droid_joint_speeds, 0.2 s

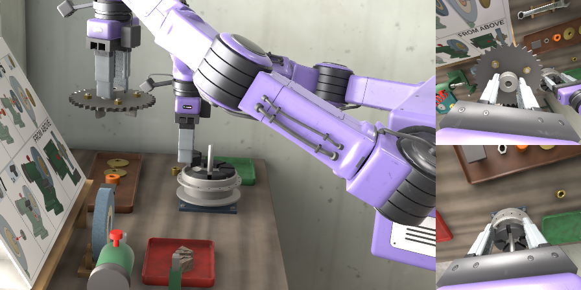R joints 88 12 107 66 -51 -131 -106, 580 -36 111, 0 0 -100, 44 -90 0, 62. L joints 119 19 81 47 -17 -140 -96, 611 188 282, 0 0 -100, 3 -100 0, 38. Torso joints 608. Camera -103 1227 585, 42 -86 -30, -89 -45 6

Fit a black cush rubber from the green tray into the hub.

[0.00, 0.01, 0.00, 0.01, 0.00, 0.00, 0.00, 0.42, 0.00, 0.00, 0.00, 0.00, 0.00, 0.00, 0.00, 0.70, 0.000]
